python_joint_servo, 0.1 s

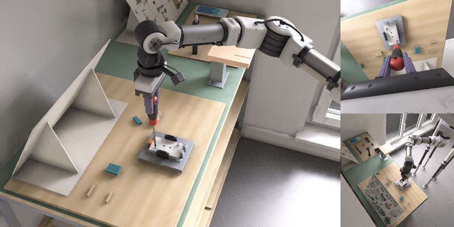R joints 33 99 -81 76 -83 100 -135, 835 55 1072, 1 1 -100, 1 100 1, 31. Torso joints 678. Base. Camera 500 813 1841, 25 -67 -70, -94 -34 0
arm.servo_j([0.584, 1.735, -1.413, 1.324, -1.446, 1.748, -2.363])
arm.gripper.move(0.031)
torso.move(0.678)
base.move(0.000, 0.000, 0.000)

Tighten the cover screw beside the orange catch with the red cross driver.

arm.servo_j([0.588, 1.737, -1.425, 1.329, -1.444, 1.736, -2.149])
arm.gripper.move(0.021)
